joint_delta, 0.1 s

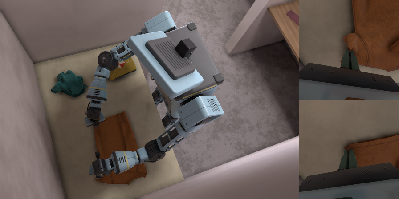R joints 73 5 -92 62 65 -72 -29, 494 -6 26, 7 1 -100, -100 -1 -7, 3. L joints 47 11 -12 62 15 -94 -108, 558 289 40, 8 1 -100, -91 40 -7, 3. Torso joints 511. Base. Camera 500 479 1670, -23 -30 -93, -92 37 11

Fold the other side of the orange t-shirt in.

R505520490559466499549498 L457506518598494471552498 B500500500
